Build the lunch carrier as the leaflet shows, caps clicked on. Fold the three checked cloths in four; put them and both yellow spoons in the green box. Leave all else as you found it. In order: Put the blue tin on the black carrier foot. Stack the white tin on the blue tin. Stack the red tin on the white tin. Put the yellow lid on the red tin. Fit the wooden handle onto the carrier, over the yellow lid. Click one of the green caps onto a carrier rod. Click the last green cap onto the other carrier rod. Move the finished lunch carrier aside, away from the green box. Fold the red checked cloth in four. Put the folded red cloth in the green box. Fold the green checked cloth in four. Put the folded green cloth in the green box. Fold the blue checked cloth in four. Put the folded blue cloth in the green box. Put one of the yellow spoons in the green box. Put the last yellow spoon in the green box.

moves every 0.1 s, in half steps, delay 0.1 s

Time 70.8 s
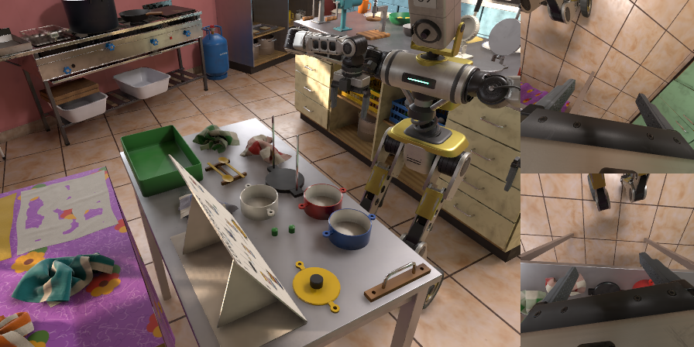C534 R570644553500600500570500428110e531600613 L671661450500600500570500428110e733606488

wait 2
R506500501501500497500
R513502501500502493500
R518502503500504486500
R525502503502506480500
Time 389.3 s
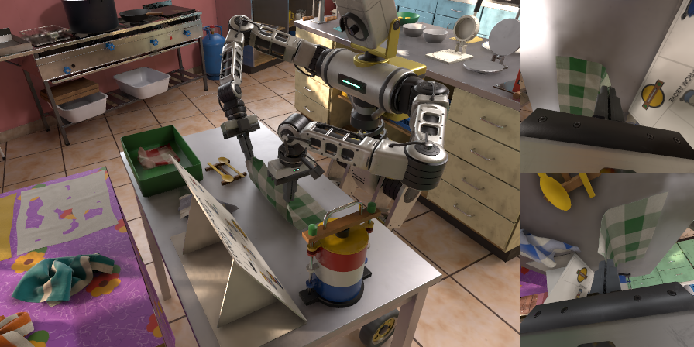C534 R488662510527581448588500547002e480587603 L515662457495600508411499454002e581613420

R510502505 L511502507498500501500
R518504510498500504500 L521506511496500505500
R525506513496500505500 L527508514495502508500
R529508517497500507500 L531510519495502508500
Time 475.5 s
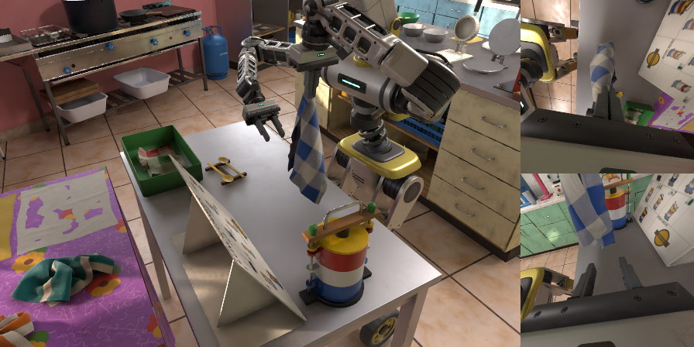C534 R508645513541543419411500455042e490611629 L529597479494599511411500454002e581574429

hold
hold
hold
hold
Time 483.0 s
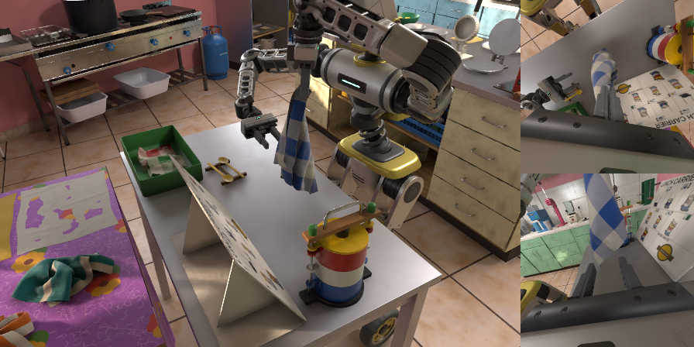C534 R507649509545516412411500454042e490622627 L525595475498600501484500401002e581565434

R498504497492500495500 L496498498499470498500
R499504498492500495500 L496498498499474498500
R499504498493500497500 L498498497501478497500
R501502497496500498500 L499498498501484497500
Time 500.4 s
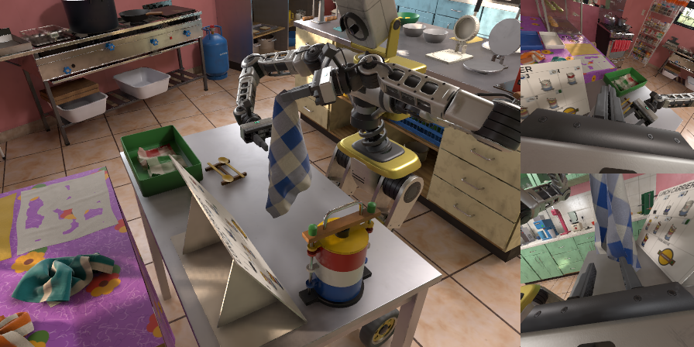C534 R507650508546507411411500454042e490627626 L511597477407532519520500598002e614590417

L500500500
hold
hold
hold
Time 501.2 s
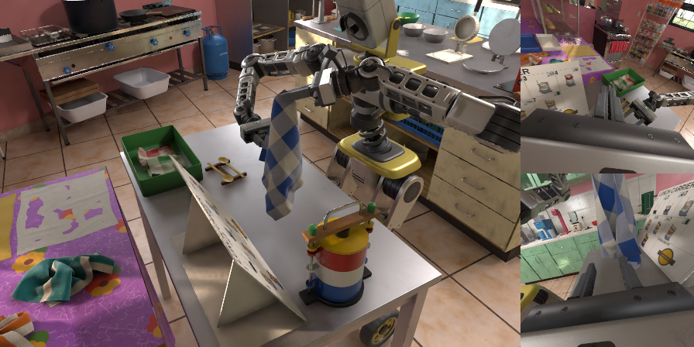C534 R507650508546507411411500454042e490627626 L511597477407531521522500598002e615591417

hold
hold
hold
hold
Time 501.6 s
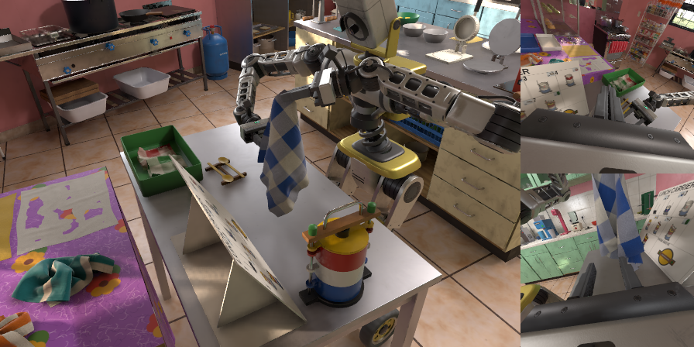C534 R507650508546507411411500454042e490627626 L511597477407531521522500598002e615591417

hold
hold
hold
hold
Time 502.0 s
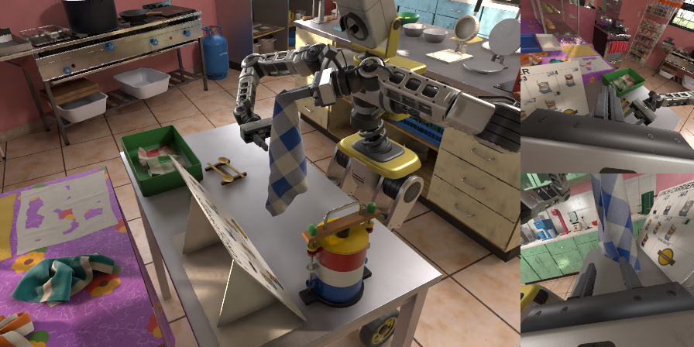C534 R507650508546507411411500454042e490627626 L511597477407531521522500598002e615591417

hold
hold
hold
hold
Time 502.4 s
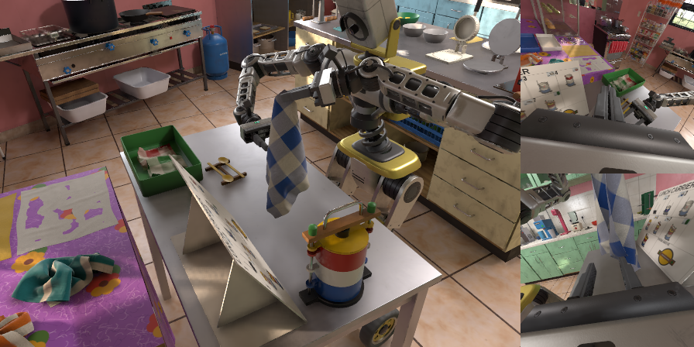C534 R507650508546507411411500454042e490627626 L511597477407531521522500598002e615591417

hold
hold
hold
hold
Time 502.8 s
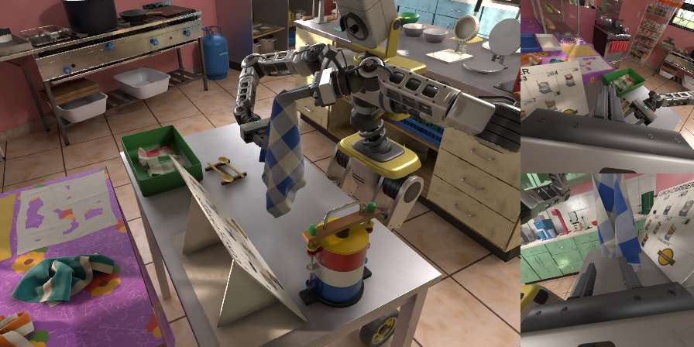C534 R507650508546507411411500454042e490627626 L511597477407531521522500598002e615591417

hold
hold
hold
hold
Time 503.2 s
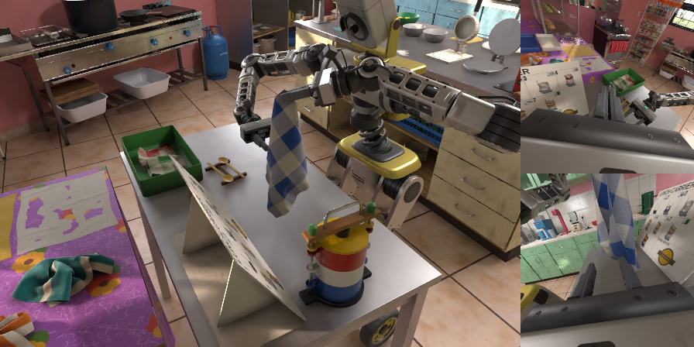C534 R507650508546507411411500454042e490627626 L511597477407531521522500598002e615591417

hold
hold
hold
hold
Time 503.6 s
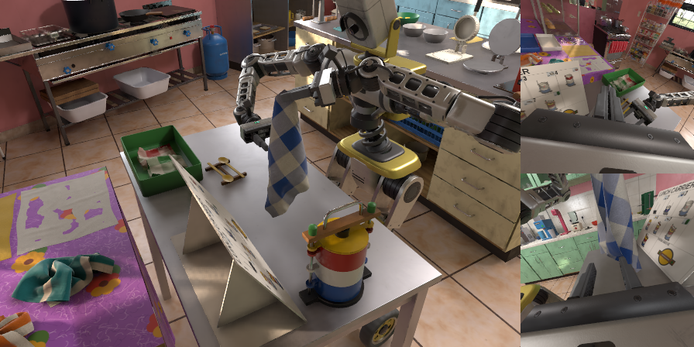C534 R507650508546507411411500454042e490627626 L511597477407531521522500598002e615591417

hold
hold
hold
hold
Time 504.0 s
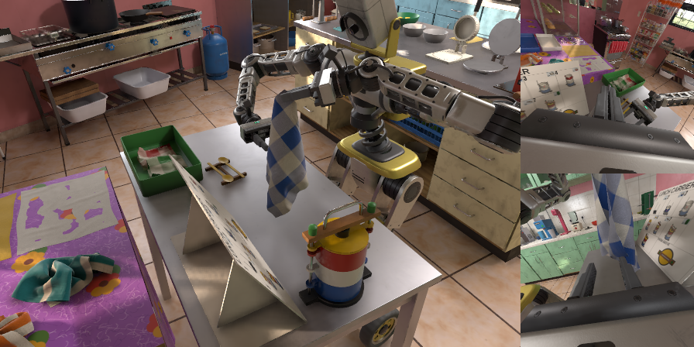C534 R507650508546507411411500454042e490627626 L511597477407531521522500598002e615591417

hold
hold
hold
hold
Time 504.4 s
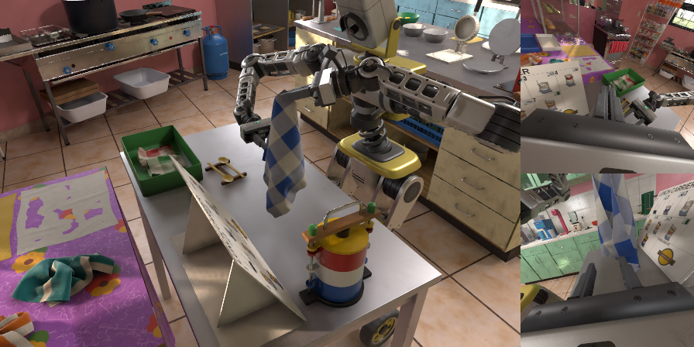C534 R507650508546507411411500454042e490627626 L511597477407531521522500598002e615591417

hold
hold
hold
hold
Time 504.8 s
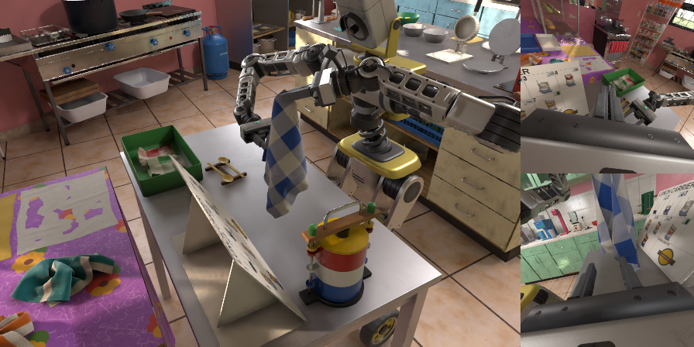C534 R507650508546507411411500454042e490627626 L511597477407531521522500598002e615591417

hold
hold
hold
hold
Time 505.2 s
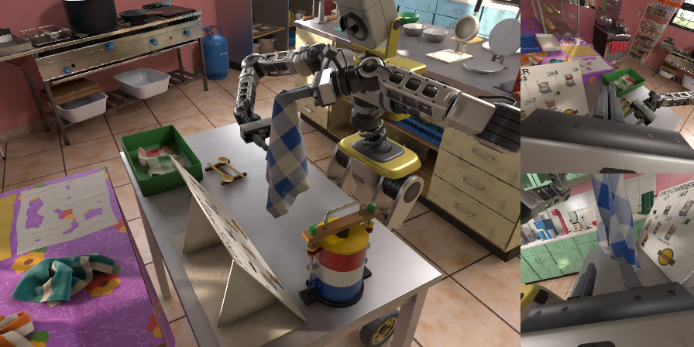C534 R507650508546507411411500454042e490627626 L511597477407531521522500598002e615591417

hold
hold
hold
hold
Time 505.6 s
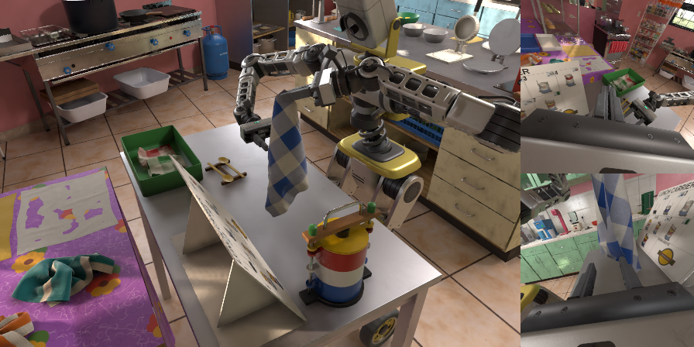C534 R507650508546507411411500454042e490627626 L511597477407531521522500598002e615591417

hold
hold
hold
hold
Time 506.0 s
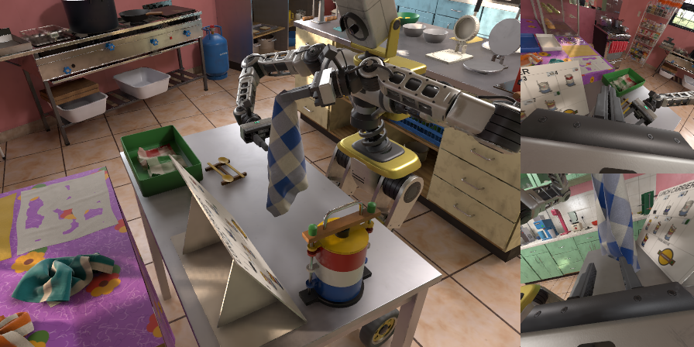C534 R507650508546507411411500454042e490627626 L511597477407531521522500598002e615591417

hold
hold
hold
hold
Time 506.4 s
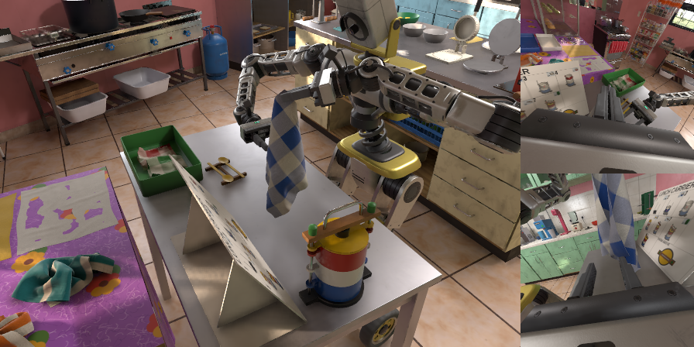C534 R507650508546507411411500454042e490627626 L511597477407531521522500598002e615591417

hold
hold
hold
hold
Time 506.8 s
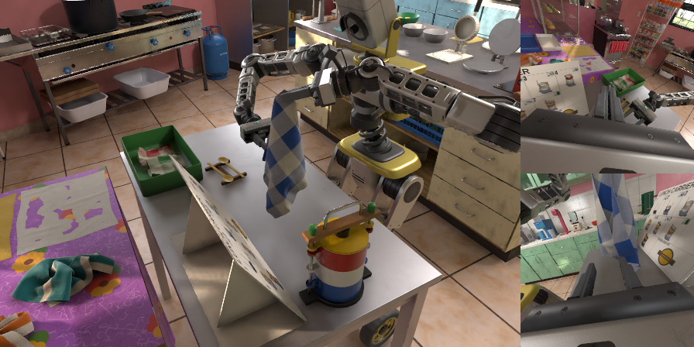C534 R507650508546507411411500454042e490627626 L511597477407531521522500598002e615591417

hold
hold
hold
hold
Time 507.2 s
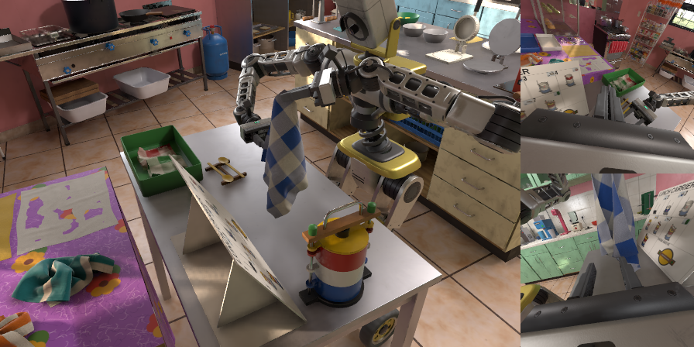C534 R507650508546507411411500454042e490627626 L511597477407531521522500598002e615591417

hold
hold
hold
hold
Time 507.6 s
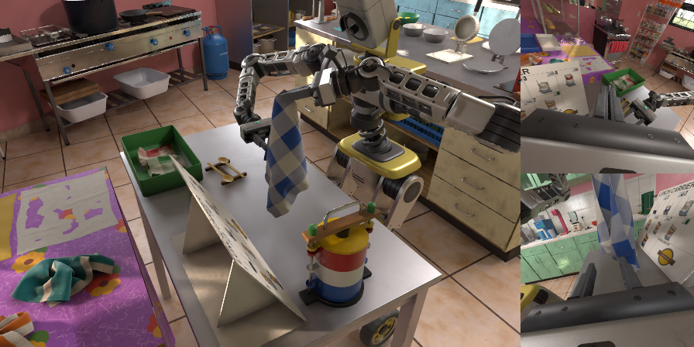C534 R507650508546507411411500454042e490627626 L511597477407531521522500598002e615591417

hold
hold
hold
hold
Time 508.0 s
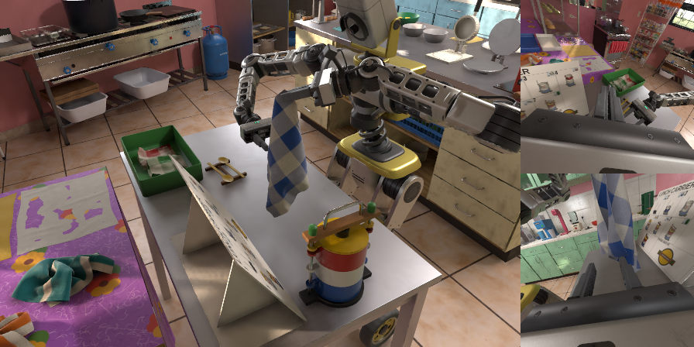C534 R507650508546507411411500454042e490627626 L511597477407531521522500598002e615591417

hold
hold
hold
hold
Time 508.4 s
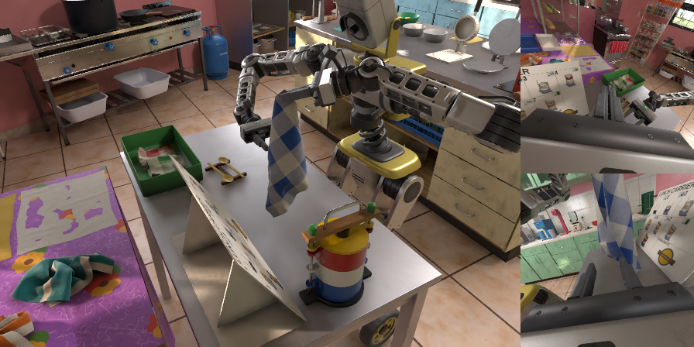C534 R507650508546507411411500454042e490627626 L511597477407531521522500598002e615591417

R496500498500496500500
R491500494501490502500
R485500488501480502500
R481500484501472502500e469500451
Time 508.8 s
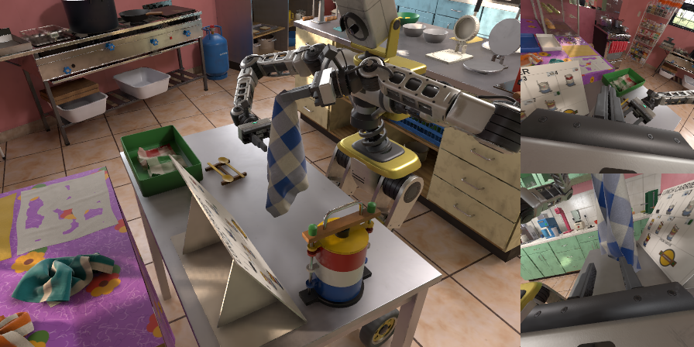C534 R506650507551507414414500449042e489627624 L511597477407531521522500598002e615591417

R477500482501468502500e466502438
R477498482501466502497e469502435
R483500480501468502500
R488500477500470500500
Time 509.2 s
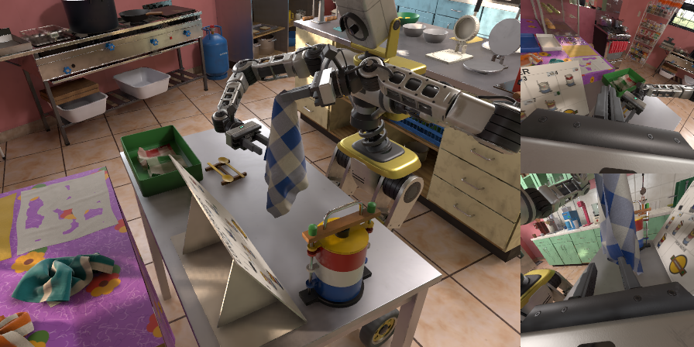C534 R501650504570509429429499430039e482628612 L511597477407531521522500598002e615591417

R501502476502474499500 L500500500500502500500
R515502474501480502494
R525504475500488500500
R530504476500494500496
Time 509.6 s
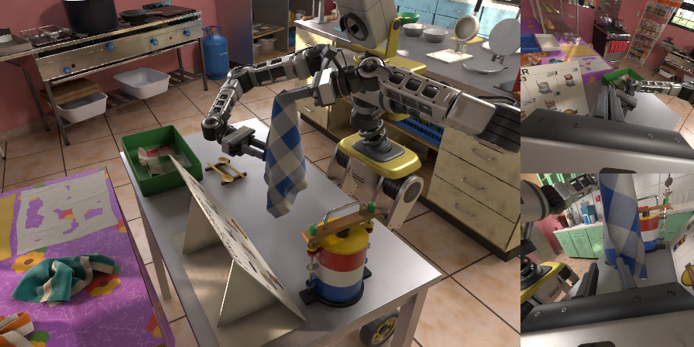C534 R502650498581509443443500418033e478629598 L511597477407531521523500597002e615591417

R529504479
R526502481
R520502487500500500500
R515502490
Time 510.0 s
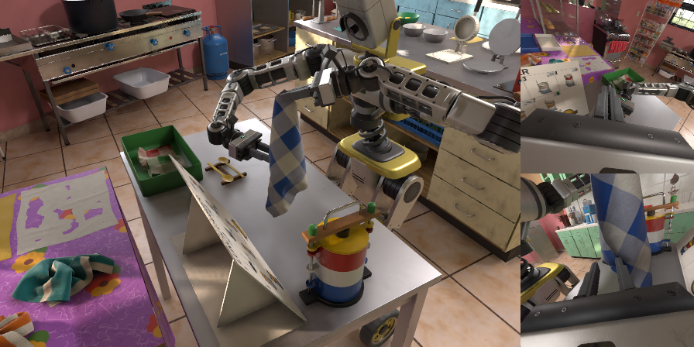C534 R508651494582509444444500417029e478631594 L511597477407531521522500597002e615591417

hold
hold
hold
hold
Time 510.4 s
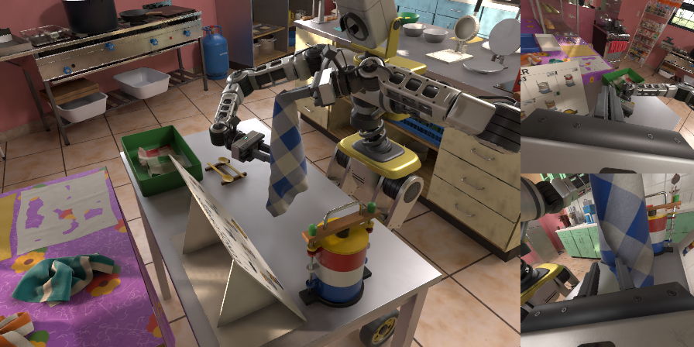C534 R509651493583509444444500417029e478631593 L511597477407531521522500597002e615591417

hold
hold
hold
hold
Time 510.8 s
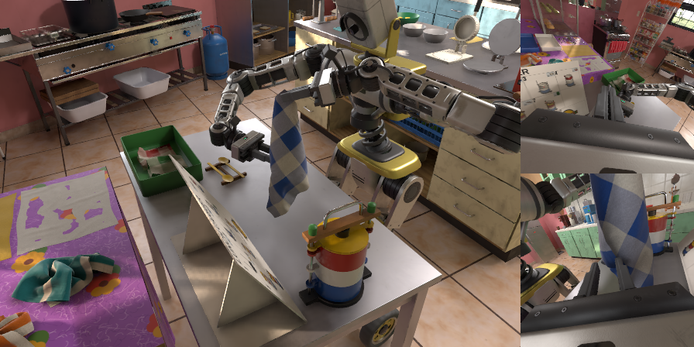C534 R509651493583509444444500417029e478631593 L511597477407531521522500597002e615591417

hold
hold
hold
R496500500500498500506
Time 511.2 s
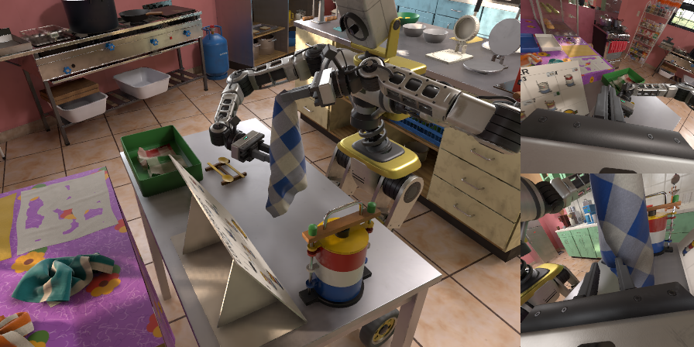C534 R509651493583509444444500417029e478631593 L511597477407531521522500597002e615591417

R491498501500498500520
R484498501500498500500
R480498503500496500506
R482498502500496500500
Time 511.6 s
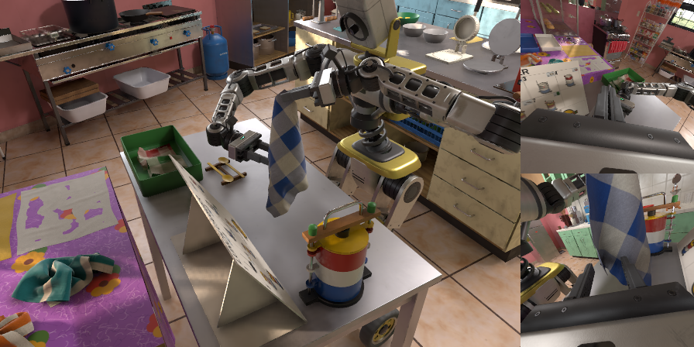C534 R506651493583509445445500416055e478631592 L511597477407531521522500597002e615591417

R487498501
R494500501500498500500
hold
hold
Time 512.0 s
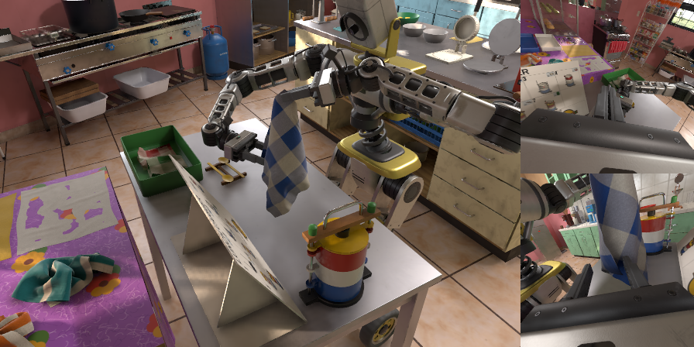C534 R504650494584509447447500415055e477631591 L511597477407531521522500597002e615591417

hold
hold
hold
hold
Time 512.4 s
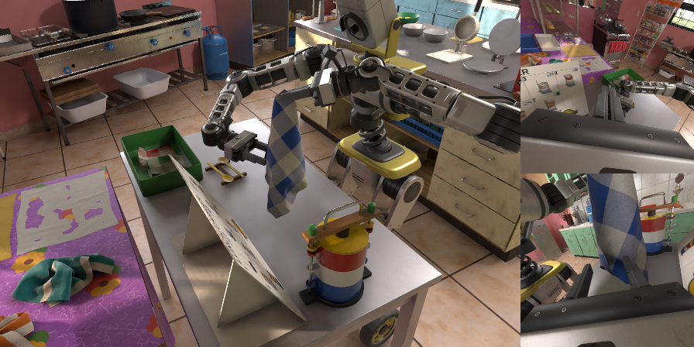C534 R504650494584509447447500415055e477631590 L511597477407531521522500597002e615591417

hold
hold
hold
hold
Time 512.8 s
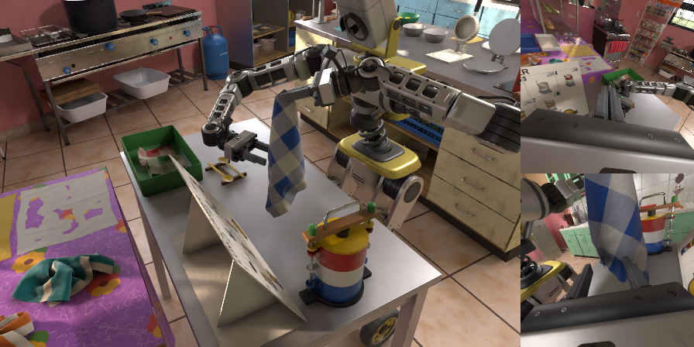C534 R504650494584509447447500415055e477631591 L511597477407531521522500597002e615591417

hold
hold
hold
hold
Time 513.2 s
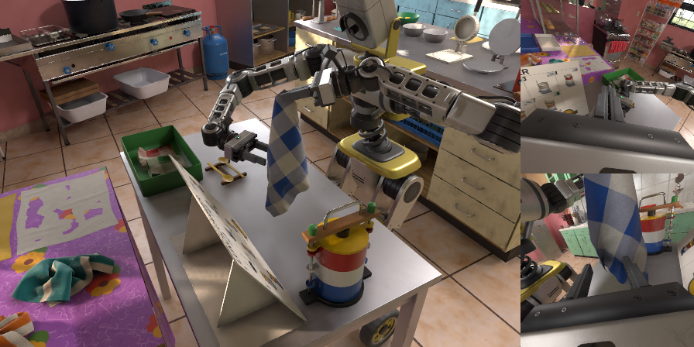C534 R504650494584509447447500415055e477631591 L511597477407531521522500597002e615591417

hold
hold
R505500497
R511500495501498497492
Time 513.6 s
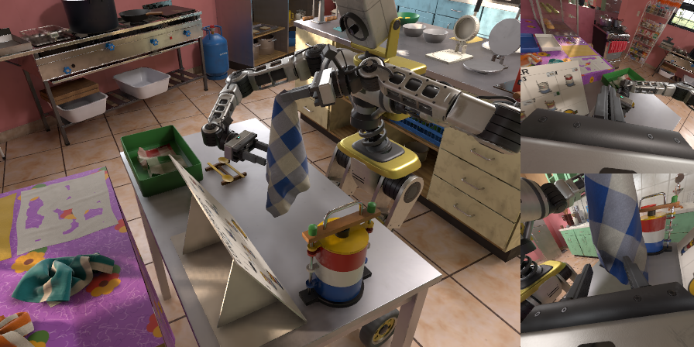C534 R504650494584509447447500415055e477631591 L511597477407531521522500597002e615591417

R517500494
R517500494500498500487e497496492
R514500496
R506500499500498500500
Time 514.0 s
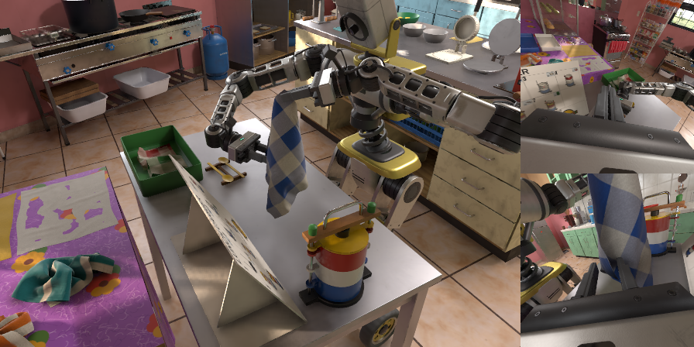C534 R507650492585508449448500414034e477631589 L511597477407531521522500597002e615591417

hold
hold
R502500499
R502500499500500500486
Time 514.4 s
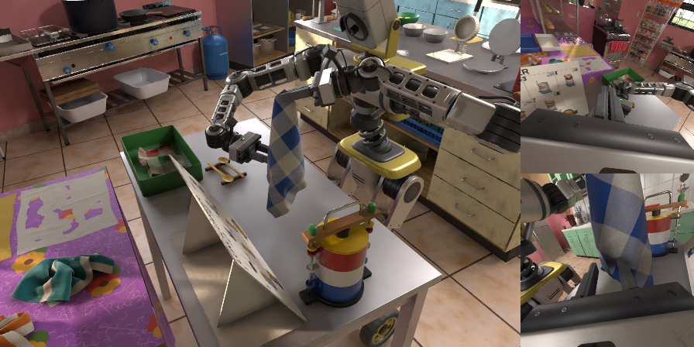C534 R508650492586508449449500414034e477631589 L511597477407531521522500597002e615591417

hold
hold
hold
R501500502500500500488
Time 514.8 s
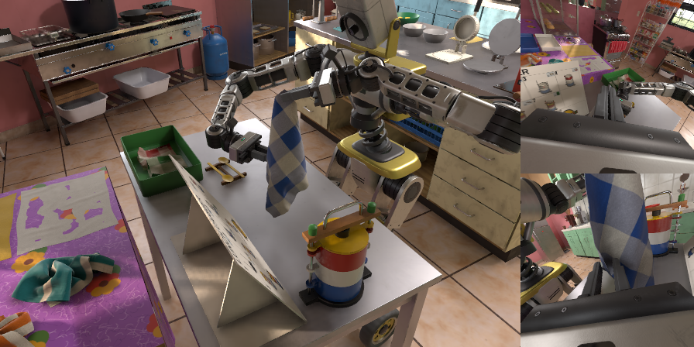C534 R508650492586508449449500414020e477631589 L511597477407531521522500597002e615591417

hold
hold
hold
R500500500500500500495
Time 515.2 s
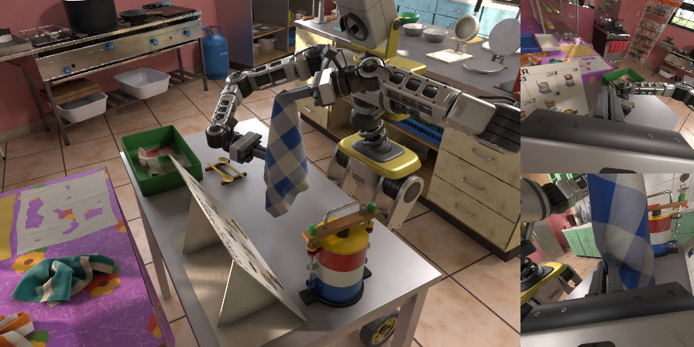C534 R508650492586508449449500414006e477631589 L511597477407531521522500597002e615591417

hold
hold
hold
hold
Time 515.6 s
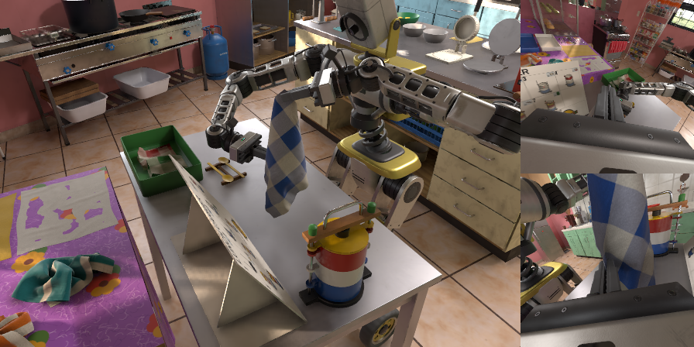C534 R508651492586508449449500414002e477631589 L511597477407531521522500597002e615591417

hold
hold
hold
hold
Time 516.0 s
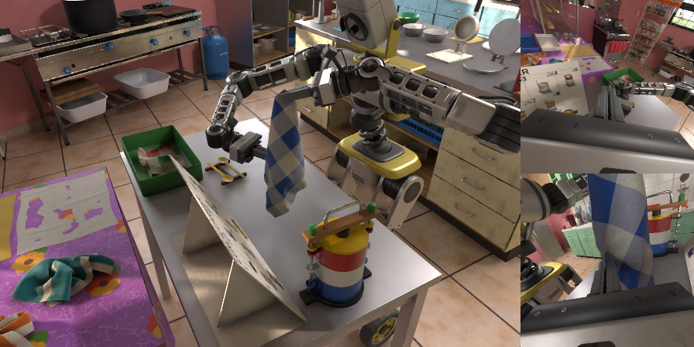C534 R508651492586508449449500414002e477631589 L511597477407531521522500597002e615591417

hold
hold
hold
hold
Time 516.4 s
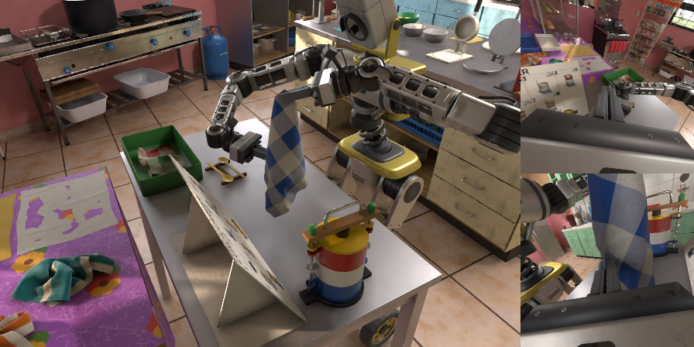C534 R508650492586508449449500414002e477631589 L511597477407531521522500597002e615591417

hold
hold
hold
hold
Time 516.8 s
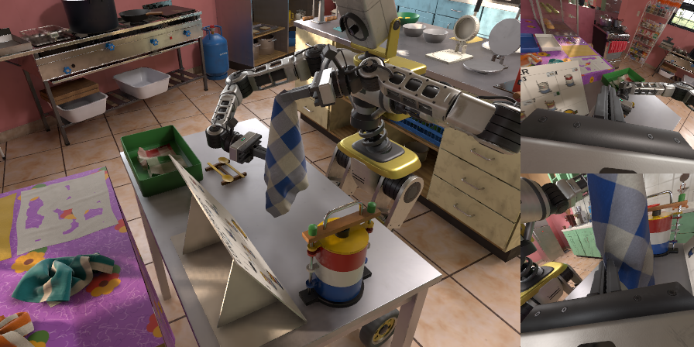C534 R508650492586508449449500414002e477631589 L511597477407531521522500597002e615591417

hold
hold
hold
hold
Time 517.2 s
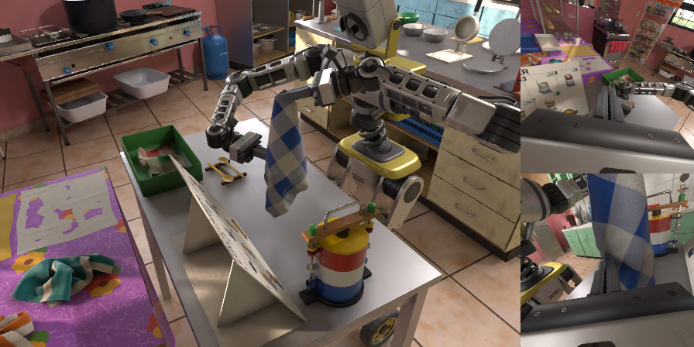C534 R508650492586508449449500414002e477631589 L511597477407531521522500597002e615591417

hold
hold
hold
hold
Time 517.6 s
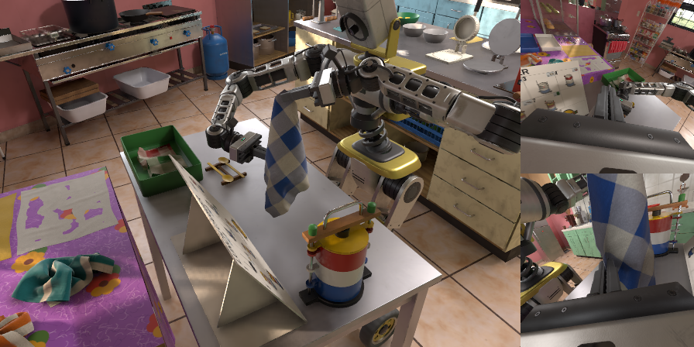C534 R508650492586508449449500414002e477631589 L511597477407531521522500597002e615591417

hold
hold
hold
hold
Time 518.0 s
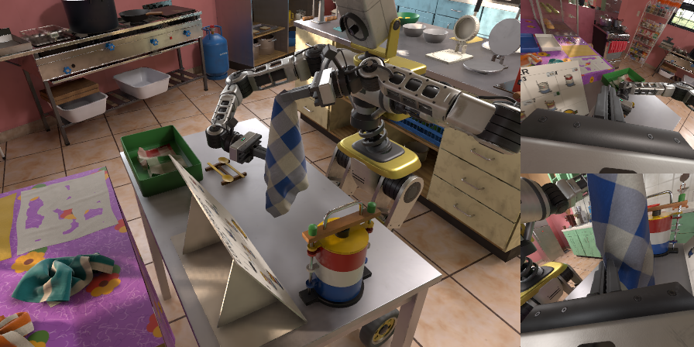C534 R508650492586508449449500414002e477631589 L511597477407531521522500597002e615591417

hold
hold
hold
hold
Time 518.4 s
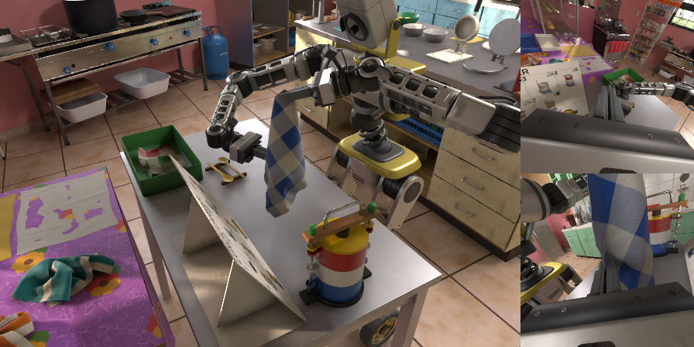C534 R508650492586508449449500414002e477631589 L511597477407531521522500597002e615591417

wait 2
R498496504503500505500 L502502499
R494492509506502510500 L502504496499498498500
R491488515509502518500 L503506493500498496500
R487482520513502525500 L505506492499498494500
